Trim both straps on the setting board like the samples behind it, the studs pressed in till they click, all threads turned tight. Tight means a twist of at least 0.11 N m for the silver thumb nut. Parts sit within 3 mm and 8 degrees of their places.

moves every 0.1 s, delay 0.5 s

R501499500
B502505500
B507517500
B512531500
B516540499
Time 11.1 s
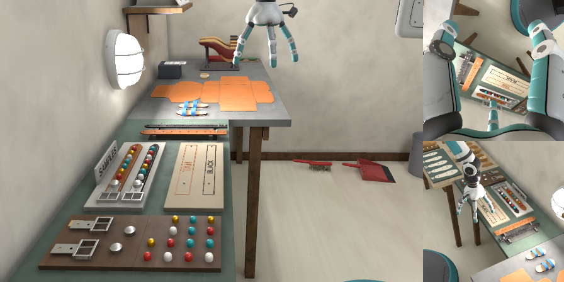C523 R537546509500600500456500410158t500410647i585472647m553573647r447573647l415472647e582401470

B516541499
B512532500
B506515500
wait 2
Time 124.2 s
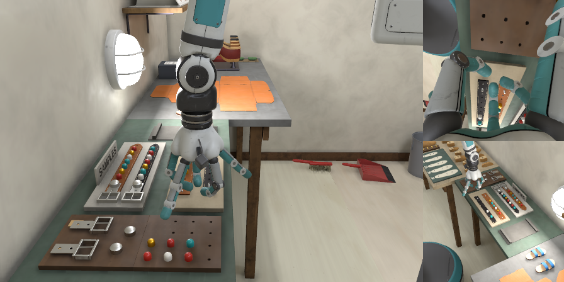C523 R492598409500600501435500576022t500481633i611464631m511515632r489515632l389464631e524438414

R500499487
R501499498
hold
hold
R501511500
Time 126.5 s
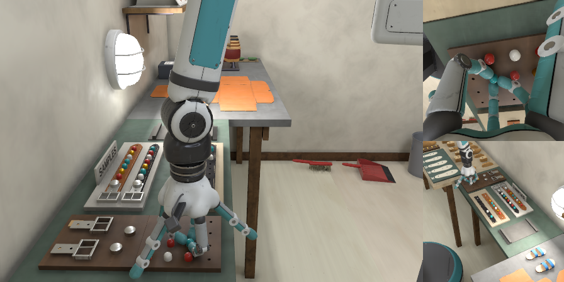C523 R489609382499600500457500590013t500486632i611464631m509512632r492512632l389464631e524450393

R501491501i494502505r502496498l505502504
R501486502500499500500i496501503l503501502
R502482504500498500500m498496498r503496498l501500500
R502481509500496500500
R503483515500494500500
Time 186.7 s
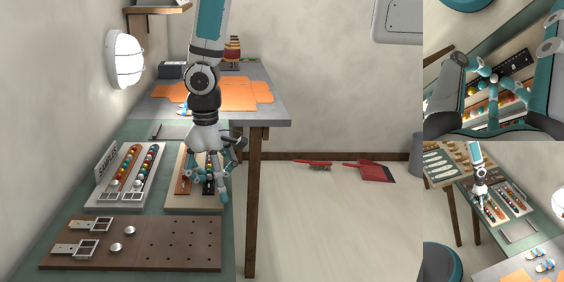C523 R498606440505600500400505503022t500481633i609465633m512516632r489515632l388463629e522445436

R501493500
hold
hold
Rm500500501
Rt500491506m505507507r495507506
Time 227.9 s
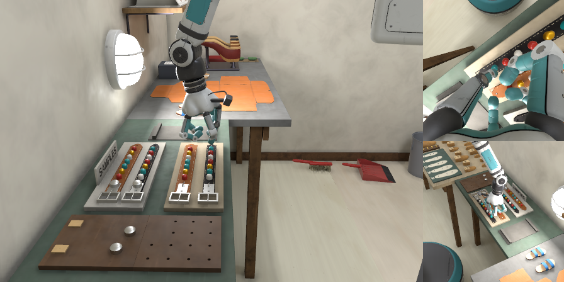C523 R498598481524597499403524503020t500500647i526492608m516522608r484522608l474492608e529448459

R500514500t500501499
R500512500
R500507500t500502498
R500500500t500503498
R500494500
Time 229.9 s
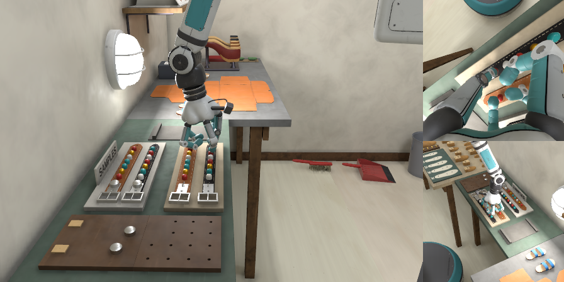C523 R499601474525597499403525503021t500498648i526492608m516522608r484522608l474492608e526451455

R500502482
R500506493t500499501
R501513500
R502517501
R501516501
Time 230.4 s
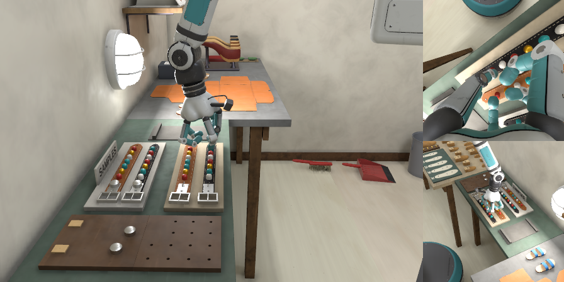C523 R498598470524597499403524503020t500501646i526492608m516522608r484522608l474492608e527447454

R501514501t500498501
R501509501
R501502501t500497501
R501496501t500496502
R501491501
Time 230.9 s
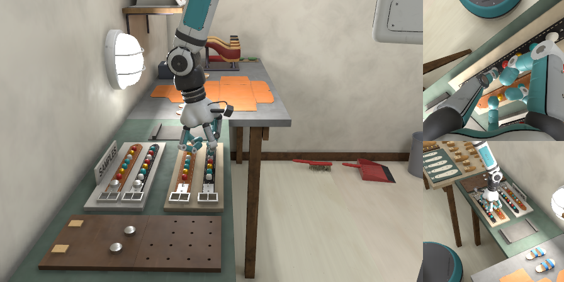C523 R498601467524597499403524503021t500502646i526492608m516522608r484522608l474492608e525449451

R502491500t500499501
Rt500501500
R501498500
Rt500501499
R501499501
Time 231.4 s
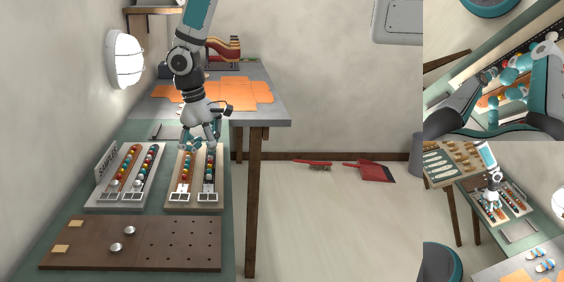C523 R498600467524597499403524503021t500499647i526492608m516522608r484522608l474492608e526448451

hold
hold
R502500501
hold
hold
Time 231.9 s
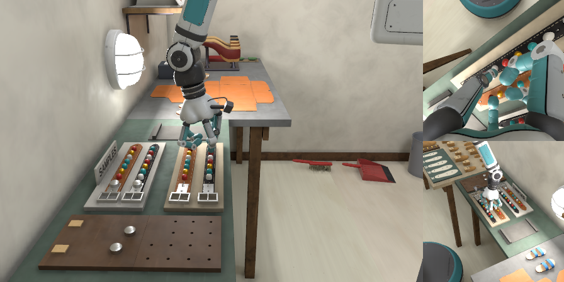C523 R498598467524597499403524503020t500500647i526492608m516522608r484522608l474492608e526446451

hold
R500499488500499500500
R499499477
R500502481
R501507493
R502514500
R501517502
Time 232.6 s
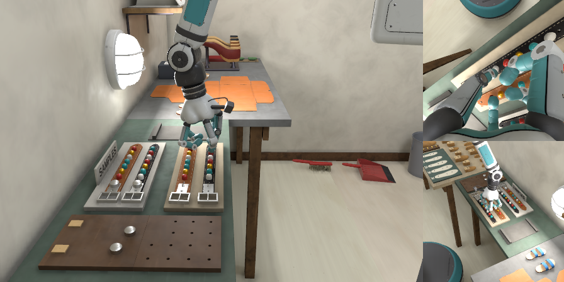C523 R499598467524597499403524503020t500500646i526492608m516522608r484522608l474492608e526446451

R500514501
R499512500t500502500
R499506501
R499499501
R500494501t500502499
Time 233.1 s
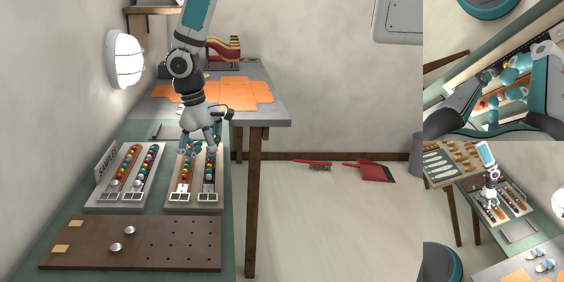C523 R498601460525597500403525502021t500498647i526492608m516522608r484522608l474492608e524448447

R501490499
R501491487
R501495477
R501502482t500499500
R501507494
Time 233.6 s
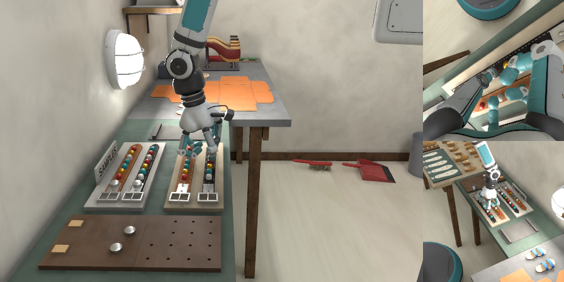C523 R498601460525597499403525502021t500498648i526492608m516522608r484522608l474492608e524448447

R501513500
R501516501
R501515501
hold
R500508502
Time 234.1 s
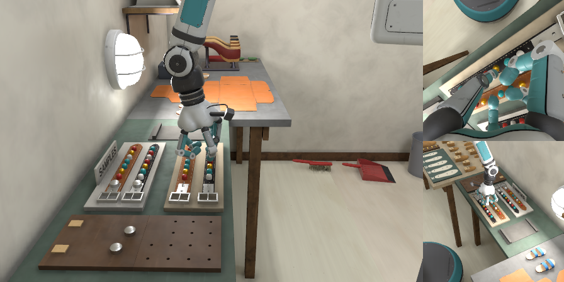C523 R498599454524597500403524502020t500500646i526492608m516522608r484522608l474492608e523446443

R499502502
R500496501
R501491499t500499501
R502491488
R501495478
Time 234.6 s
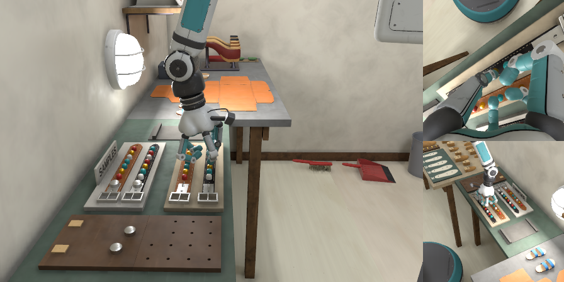C523 R498601454525597500403525503021t500502645i526492608m516522608r484522608l474492608e523447443

R501502482t500501500
R500506494
R501513500
R502517501
R500514500t500501499
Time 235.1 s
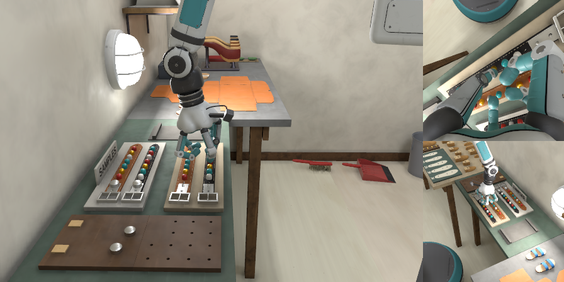C523 R498598452524597499403524502020t500499647i526492608m516522608r484522608l474492608e524445442

R499512500
R499506500t500499500
R500499500t500502499
R500494500
R501490498t500503498
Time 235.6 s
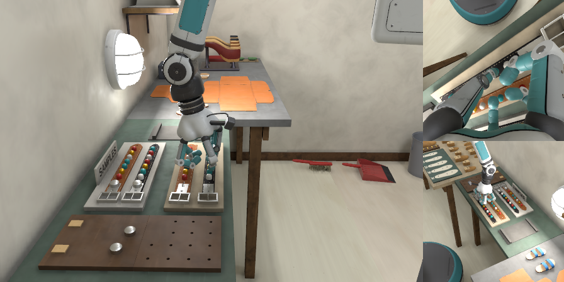C523 R498601447525597499403525503021t500499648i526492608m516522608r484522608l474492608e522447439

R501491488
R502496478
R501502483t500499501
R501506494t500499501
R501513500
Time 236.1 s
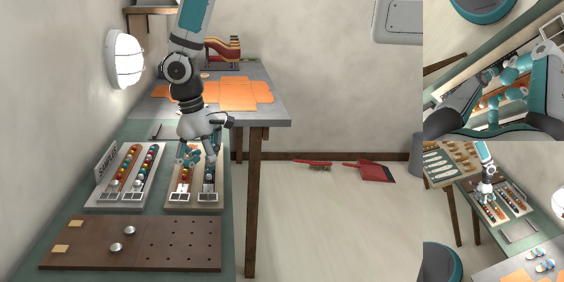C523 R497600447525597500403525502020t500499647i526492608m516522608r484522608l474492608e523445439

R501517501
R500514501
hold
R499507501
R499501501
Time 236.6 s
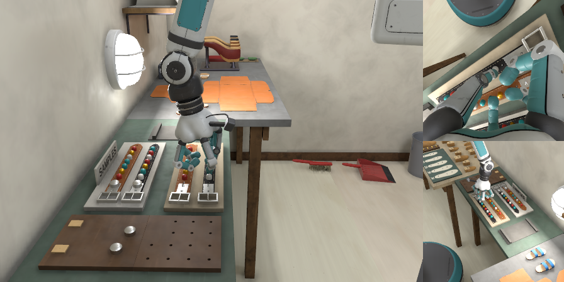C523 R498600440524597500403524502020t500500647i526492608m516522608r484522608l474492608e522445434

R500495501
R503489502500500502500t500502499
R511484507500500507500
R520484513500500513500
R524489516500500516500
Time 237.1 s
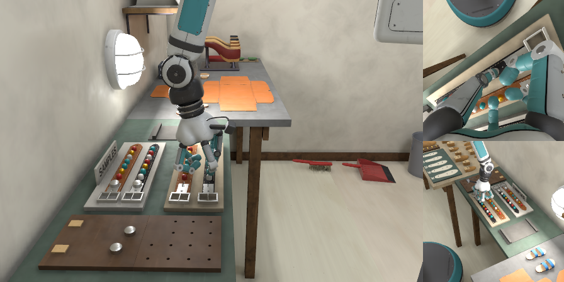C523 R498601440525597500403525503020t500499647i526492608m516522608r484522608l474492608e521447435

R522495515501500516500
R513499509501500510500
R505499503
hold
hold
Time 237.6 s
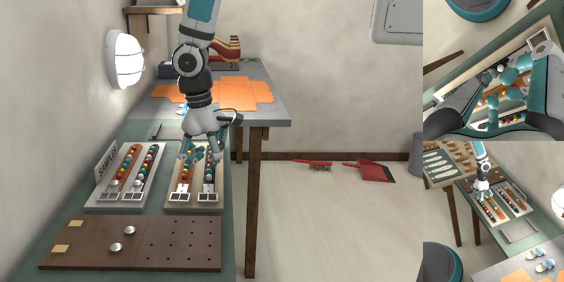C523 R501596443515599499401515502020t500500646i526492608m516522608r484522608l474492608e525438437

Rt500499501i500500501r500500501l500500501
Rt500486505i503499511m502503511r498503511l497499511
R501500501t500457510i519494531m512516531r488516531l481494531
Rt500433506i544486538m527537538r473538538l456486538
Rt500426496i553483527m533546527r467546527l446483527
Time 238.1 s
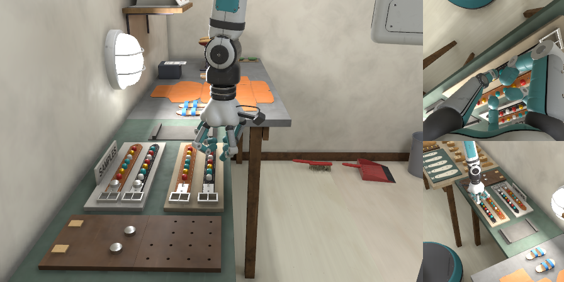C523 R506595447500600500400500503020t500500646i526492608m516522608r484522608l474492608e529433441

Rt500449491i540487510m524534510r475534510l460487510
Rt500472491i523492499m514520499r486520499l477492499
Rl491497498
Rr497504499
hold
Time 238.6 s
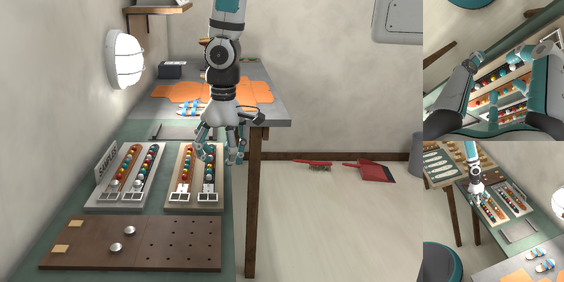C523 R506595447500600500400500503090t500450657i552483644m532544644r468544644l448483644e529433442

hold
R494499500
R486499500
R481499500
R481500500
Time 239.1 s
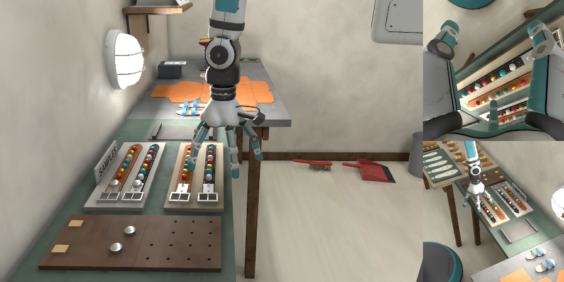C523 R506595447500600500400500503158t500410647i585472647m552572647r447573647l415472647e529433442

R488499500
R497499500
hold
hold
Rt500506503i497501501m499498502r502497502l503501502
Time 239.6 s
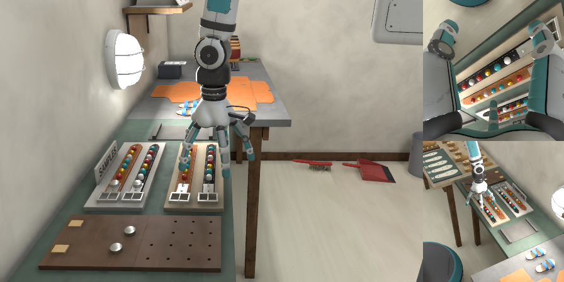C523 R500595447500600500400500503158t500410646i585472647m552573647r447573647l415472647e528434441

Rt500533510i485506506m489485507r510487506l517507507
Rt500566508i465515510m475467510r524470510l538517510
Rt500590493i451520508m469458508r532460508l549522508
Rt500586474i454519504m471461503r531462504l545520503
Rt500554475i471511500r519476500l529512499
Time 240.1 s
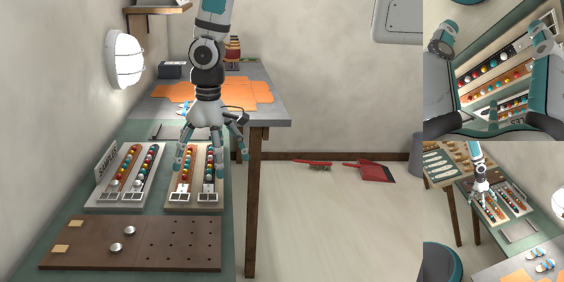C523 R498595447500600500400500503158t500410646i585472647m552573647r447573647l415472647e527435440

hold
Rt500505496i494502499m496494498r504495499l506502498
Rt500495504i487503491m493490491r504493492l513502491
Rt500486510i492500476m497495476r503492476l507498476
Rt500483511i495498459m501501460r499496459l500494460
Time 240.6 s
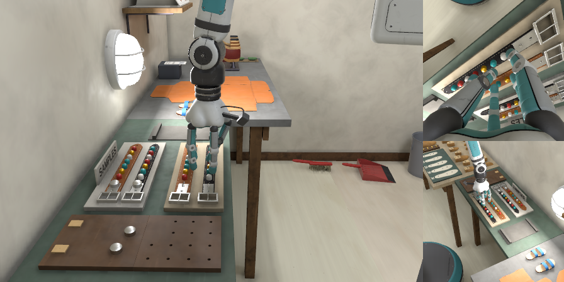C523 R498595447500600500400500503042t500510642i538492657m522531657r479533657l463494657e527435440

Rt500486509i504495462m505506464r496502463l493493465
Rt500489507i508495478m503507476
Rt500491505m503505489r498504492l494498493
Ri505498497m502503495r498503497l496499497
Ri503499497r499502496l498499496
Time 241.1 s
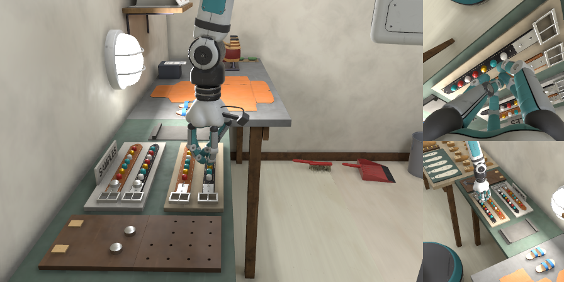C523 R498595447500600500400500503021t500517636i517497642m512514642r488517643l484498641e527435440

R501501500500500497500i502500497
R500504500499500490500
R499506501499500485500
R499506501500500484500
R500505501500500488500
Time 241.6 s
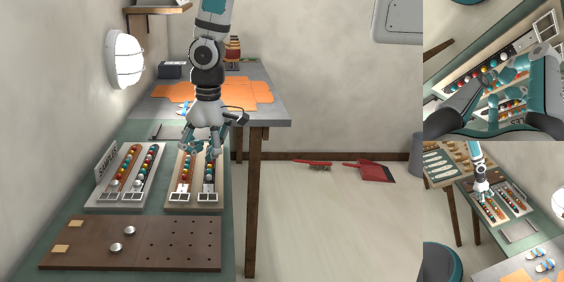C523 R498595447500600500400500503019t500501646i524492611m516521609r485521611l475492611e527435440

R501503500500500494500
R502502500
R501503500
R501503501
R501503500
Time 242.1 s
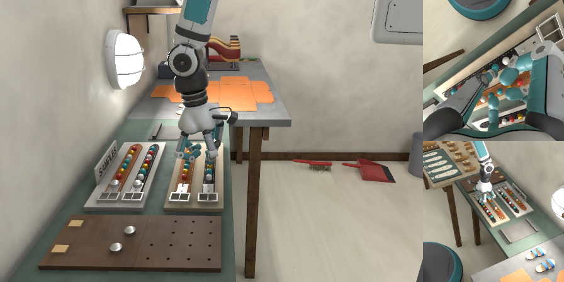C523 R497598447523597500403523503020t500500647i526492608m516522608r484522608l475491608e523443439

R501507500
R501515500
R501517501
R500517501
R500513501
